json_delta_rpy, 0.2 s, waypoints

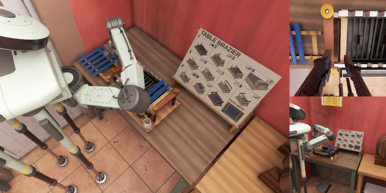R 513 91 197, 4 0 -100, 27 -96 1, 29. Base. Camera 281 -621 1022, 25 48 -84, 89 -46 0

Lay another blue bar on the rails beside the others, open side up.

{"arm": {"position": {"x": -16.2, "y": 51.2, "z": -12.0}, "rotation": {"roll": 0.3, "pitch": 0.9, "yaw": 0.0}}, "base": {"forward": 0.0, "left": -0.1, "turn_left": 0.0}}
